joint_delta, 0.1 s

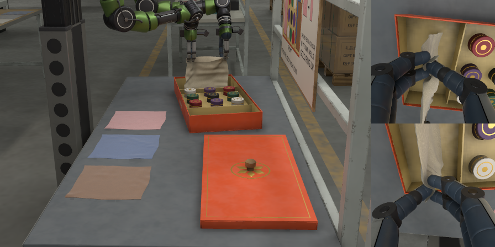R joints -41 12 84 38 -76 114, 412 158 978, -1 5 -100, 24 -97 -5, 0, tips 0 -9 145, 12 1 147, -12 1 146. L joints 4 14 82 37 -89 101, 567 196 978, -1 5 -100, 24 -97 -5, 0, tips 0 0 143, 12 -12 145, -12 -11 145. Torso joints 820. Base. Camera 672 -2089 1480, -12 93 -34, 99 12 -2

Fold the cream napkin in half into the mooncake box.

R510497540476452521500t500526485i500480489m500481490 L488502523520493524500t500481488i500516493m500515493 B500500500
